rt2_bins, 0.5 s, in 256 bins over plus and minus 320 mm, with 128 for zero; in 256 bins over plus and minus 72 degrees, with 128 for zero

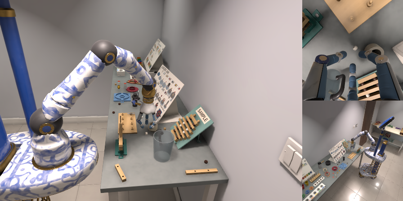R 481 246 76, 0 -1 -100, 92 39 -1, 35, tips 0 -25 147, 22 13 147, -22 13 147. Base. Camera 340 -676 701, 15 88 -45, 99 -14 5

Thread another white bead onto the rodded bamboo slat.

0 129 129 126 128 128 127 192 128 128 128 128 128 128 128 128 128 128 128 128
